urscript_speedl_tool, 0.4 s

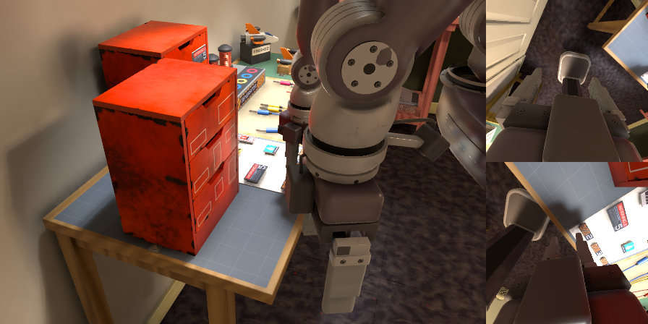R 119 488 703, 0 100 0, -69 0 72, 34. L 85 320 289, 0 100 0, -6 0 100, 94. Base. Camera 591, 0 56 83, 100 1 0

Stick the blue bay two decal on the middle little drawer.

speedl(in_tool([-0.049, 0.077, 0.071, 0.00, 0.01, -0.69]), a=5) # right
rq_move(163) # right
speedl(in_tool([0.000, 0.000, 0.000, 0.00, 0.00, 0.00]), a=5) # left
rq_move(0) # left
set_base([0.000, 0.000, 0.000])
